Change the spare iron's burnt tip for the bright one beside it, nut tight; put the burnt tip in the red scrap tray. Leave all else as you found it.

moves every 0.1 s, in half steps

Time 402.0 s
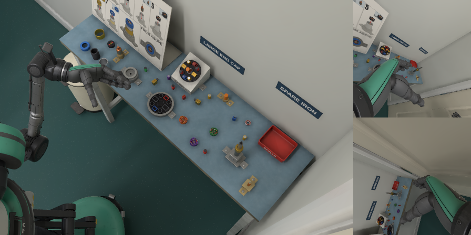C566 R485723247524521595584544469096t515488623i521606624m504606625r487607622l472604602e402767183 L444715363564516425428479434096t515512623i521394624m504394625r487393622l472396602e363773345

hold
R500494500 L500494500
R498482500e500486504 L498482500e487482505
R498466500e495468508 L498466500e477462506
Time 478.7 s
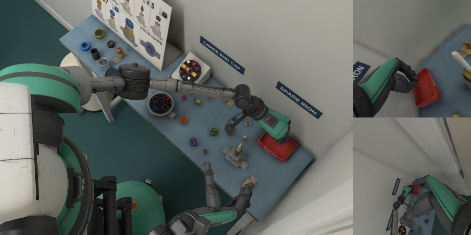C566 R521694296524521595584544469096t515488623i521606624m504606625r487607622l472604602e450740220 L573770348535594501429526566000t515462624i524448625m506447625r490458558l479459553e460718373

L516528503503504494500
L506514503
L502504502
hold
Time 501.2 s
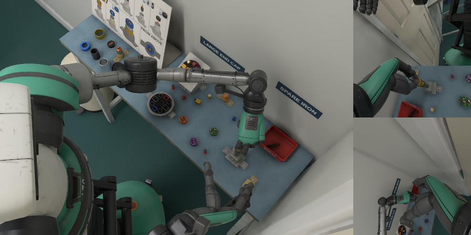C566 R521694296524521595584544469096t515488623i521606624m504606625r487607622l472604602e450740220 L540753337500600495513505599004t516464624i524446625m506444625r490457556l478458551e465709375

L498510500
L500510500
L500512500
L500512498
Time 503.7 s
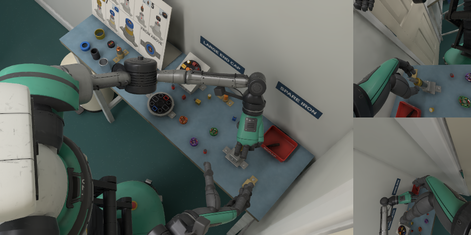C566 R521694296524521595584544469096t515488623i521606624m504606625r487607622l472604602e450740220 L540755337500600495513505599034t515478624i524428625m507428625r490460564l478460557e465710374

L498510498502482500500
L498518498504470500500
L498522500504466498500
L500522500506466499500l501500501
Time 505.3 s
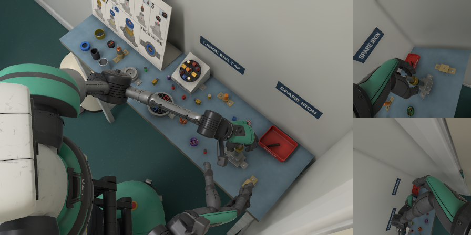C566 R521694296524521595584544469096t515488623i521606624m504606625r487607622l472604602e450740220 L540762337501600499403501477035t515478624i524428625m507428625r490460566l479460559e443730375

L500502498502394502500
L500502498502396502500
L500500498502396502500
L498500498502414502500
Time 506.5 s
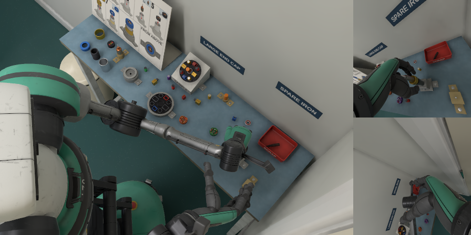C566 R521694296524521595584544469096t515488623i521606624m504606625r487607622l472604602e450740221 L540762337500600500461500408031t515476624i524430625m507430625r490460566l479460559e454731350

Lt500496500i500505500m500505500
Lt500496500i500505500m500505500
Lt500496500i500505500m500505500
Lt500496500i499505500m499500500
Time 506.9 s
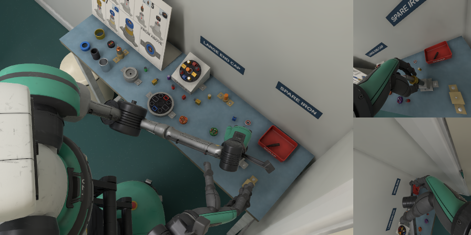C566 R521694296524521595584544469096t515488623i521606624m504606625r487607622l472604602e450740220 L540762337500600500461500408021t515472625i524436626m507436626r490460566l479460559e454731350

Lt500497499i499502499m500502499
Lt501492498i499503499m500504498r500500498l500500498
Li499504498r500500497
L500498500500506500500l501500497
L500498500500542500500t500492498i499505499m500505499r500500497e482506542
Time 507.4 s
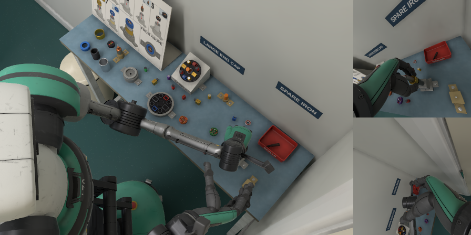C566 R521694296524521595584544469096t515488623i521606624m504606625r487607622l472604602e450740220 L540762337500600500458500409020t515471624i524436625m507436625r490460563l479460557e454731351

L500500500500584500500r500500497l501499498
L500500500500612500500t500491498l500500498
L500500500500618500500t501489497i499505498m500505498r500500497l500500498
L500500498498618500500t501488497m500506498l500500498e459478599
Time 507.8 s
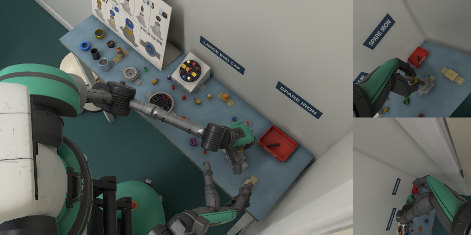C566 R520693296524521595584544469096t515488623i521606624m504606625r487607622l472604602e450740221 L540762337500600501411500454019t515471624i524437625m506437625r490460560l479460555e446732368

L500500498498618500500t500487496i499506498r500499497l500499498
L500500498498620500500l500499498
L500500498498620500500r500499498l500499498
L500500500500618500500t501488497r500499498
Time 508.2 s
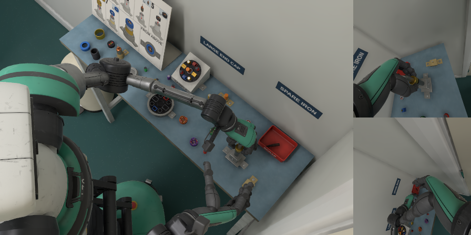C566 R521693296524521595584544469096t515488623i521606624m504606625r487607622l472604602e450740220 L539762337500600501410499544019t515471624i523438625m507437625r490459557l478459552e443724383

L500500500500618500500
L500502500498618502500
L500502500498620502500t500487497r499498499
L498502500498620502500
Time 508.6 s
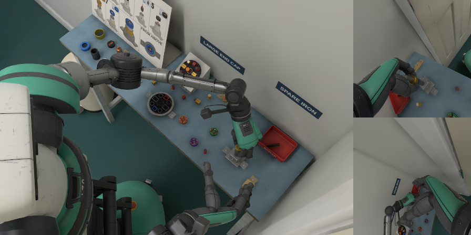C566 R521694296524521595584544469096t515488623i521606624m504606625r487607622l472604602e450740220 L540762337500600501461499592018t516471624i523437625m507438625r490458556l478459551e453716383

L498502500500620502500
L498502498500616502500
L498502498502612502500t498488497
L498500498502580502500
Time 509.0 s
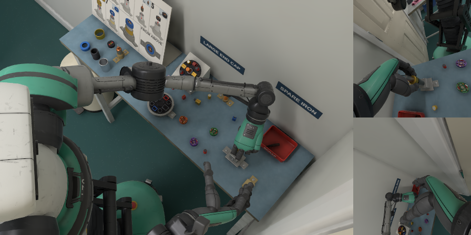C566 R521694296524521595584544469096t515488623i521606624m504606625r487607622l472604602e450740221 L540762337501600499546500589018t516471624i524437625m507437625r490457556l478459551e471705367

L498500500502540502500
hold
hold
L498502500502498500500t498489497i500505499m499505498
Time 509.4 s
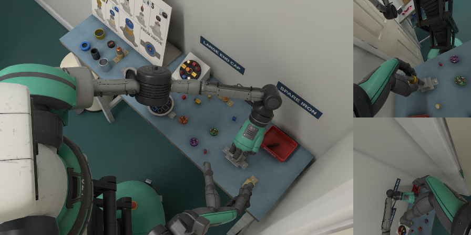C566 R521693296524521595584544469096t515488623i521606624m504606625r487607622l472604602e450740221 L540762338501600500554500584019t515471624i524437625m507437625r490457556l478459551e475701361

L498502498502494500500t499495499i500502500m500502499
L498502498500490500500t501500500i500499500m501500500
L498502500500482500500t501501500m501499500
L500502500500448500500t500501500i500498500m500498500
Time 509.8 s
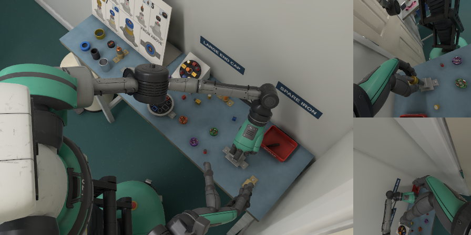C566 R521694296524521595584544469096t515488623i521606624m504606625r487607622l472604602e450740220 L540762337501600500545499589022t516473625i524436625m507436625r490457556l478459551e473703364

L500502500500410500500t500501500i500497500m500497500
L498500502498388500500t500503500i500496500m500496500
L496498502498382500500t500505500i500495500m500494500r500502504l500501502
L498496500498382500500t500504500i500496500r500501503l501502505
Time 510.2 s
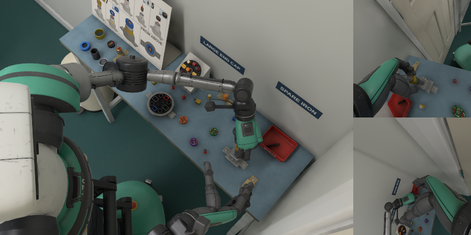C566 R521694296524521595584544469096t515488623i521606624m504606625r487607622l472604602e450740220 L539762338500600501471499596031t515477625i524431625m507431625r490458558l478459552e458715379

L500496498498382498500t500502500i500497500r500502507l500501504
L500498496498384498500r500500504
L500498496498384498500r500500504l500500502
L500498498498384498500r500500502
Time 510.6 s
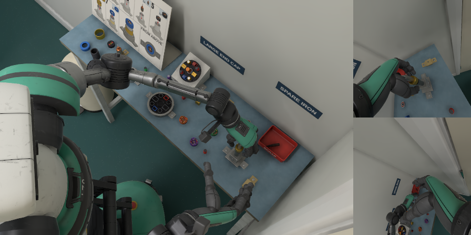C566 R521694296524521595584544469096t515488623i521606624m504606625r487607622l472604602e450740220 L539762337500600500411500545034t515478625i524429625m507429625r490459563l478460556e444721386

L502498500500384498500t500499500r500500502l501500502
L502500500500382498500r500500502
L502498500500382500500l501500502
L500500500502382500500r500501501e536528413
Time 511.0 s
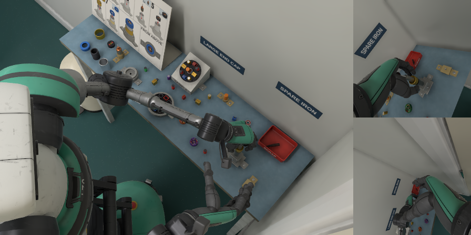C566 R521694296524521595584544469096t515488623i521606624m504606625r487607622l472604602e450740221 L539762337500600498406500467033t515477625i524429625m507429625r490459565l479460559e443729375

L502498500502382500500r500501501
L500498500502382500500l500501501
L498498500502390502500
L498500500502428502500
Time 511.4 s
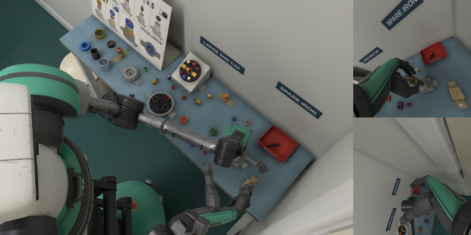C566 R521694296524521595584544469096t515488623i521606624m504606625r487607622l472604602e450740221 L540762337501600499456500410033t515477625i524429625m507429625r490460566l478461560e453731356

L498500500502470502500
L498500500
hold
hold
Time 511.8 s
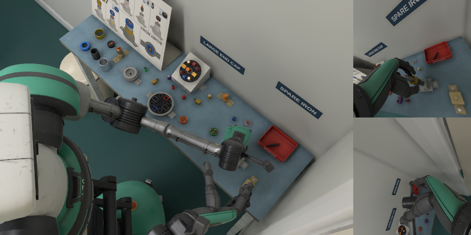C566 R521693296524521595584544469096t515488623i521606624m504606625r487607622l472604602e450740221 L540762337501600500461500408033t515477625i524429625m507429625r490460566l478461560e455731352

hold
Lt500494500i500505500m499505500
hold
Lt500494500i500505500m500505500
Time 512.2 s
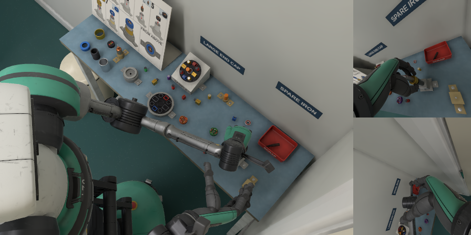C566 R521694296524521595584544469096t515488623i521606624m504606625r487607622l472604602e450740221 L540762337501600500461500408025t515473625i524433625m506433625r490460566l478461560e455731352

Lt500495500i500505500m500505500
Lt499500499i500505500m500505500
Li500503500m500501500
Lt500493498i499501499m500502499l501500499
Lt501488497i499502498m500503498r500500497l501499498
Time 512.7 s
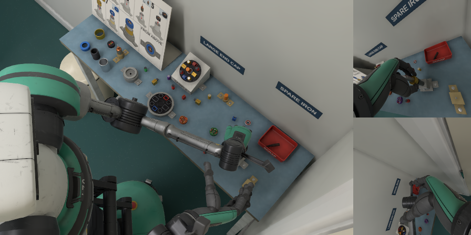C566 R521694296524521595584544469096t515488623i521606624m504606625r487607622l472604602e450740221 L540762337500600500461500408021t515472624i524436625m506436625r490460566l479461559e455730352

Lt501485497i499504499m500505498l501500497
Li499505499r500500497l501500497
L500498502500524500500t501488497r500500497l501500497e489502527
L502500502500568500500i499506498r500500497
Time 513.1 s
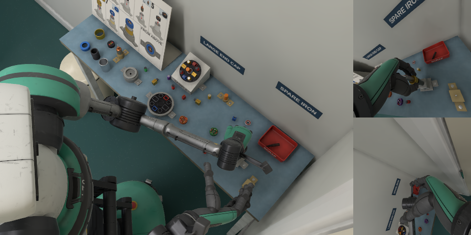C566 R521694295524521595584544469096t515488623i521606624m504606625r487607622l472604602e450740221 L540762337500600500451500413019t516470624i523436625m506436625r490460562l479461556e454731354

L500500502500604500500r500500497l500500498
L500500502500618500500t500488497r500500497l500500498e448494604
L500500500500620500500
L500500500500620500500i499504499r500499497l500499498
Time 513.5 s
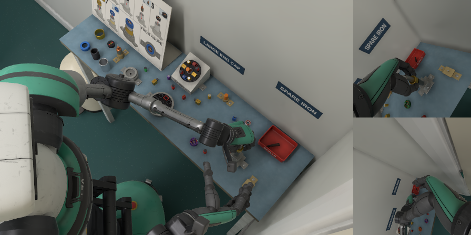C566 R520693296524521595584544469096t515488623i521606624m504606625r487607622l472604602e450740220 L539762337499600501403500475019t516470625i524437625m506436625r490460559l479461553e445730373

L500500500500620500500
L500500500498620500500
L500500500498618500500t499488497i500505499r500499499l500499499
L500500500498616500500
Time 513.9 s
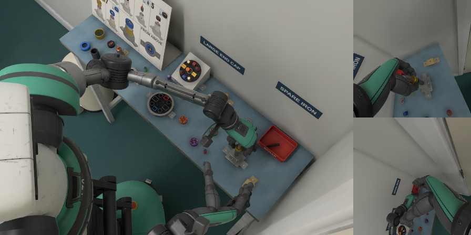C566 R521694296524521595584544469096t515488623i521606624m504606625r487607622l472604602e450740220 L539762337499600501416499554019t516470625i524436625m506436625r490459557l478459552e444722386

L502500500498616500500
L502500500498618500500r500499499l500499499
L500500500498618500500
L500502498498620502500
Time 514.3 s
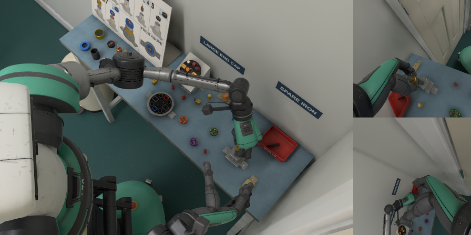C566 R521694296524521595584544469096t515488623i521606624m504606625r487607622l472604602e450740220 L539762338501600501481499598019t516470625i524436625m506436625r490458556l478458551e455715382

L500502498500618502500
L500502498500614502500
L498500498500598502500
L498500498500560502500
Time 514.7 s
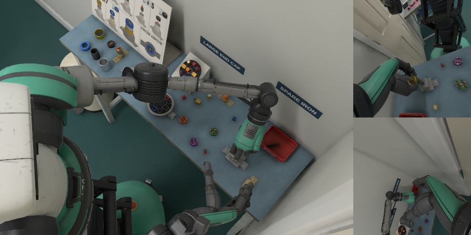C566 R521694296524521595584544469096t515488623i521606624m504606625r487607622l472604602e450740221 L540762338501600499551500586019t516470625i524437625m506436625r490458556l478458551e473703365

L498500498502522500500
hold
hold
L498500498500498500500t499492498i499503499m500503499r500499500
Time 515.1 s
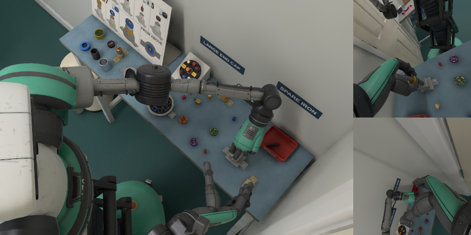C566 R521694296524521595584544469096t515488623i521606624m504606625r487607622l472604602e450740220 L540762338501600500554500584019t516470625i524437625m506436625r490458556l478458551e475701362

L498500498500494500500t500498500i500501500m500501500r500499500
L498500498500492502500t500501500i500499500m500499500r500501500
L500500500500482502500t500501500i500498500m500498500r500501500
L500502500500448500500t500501500i500497500m500497500
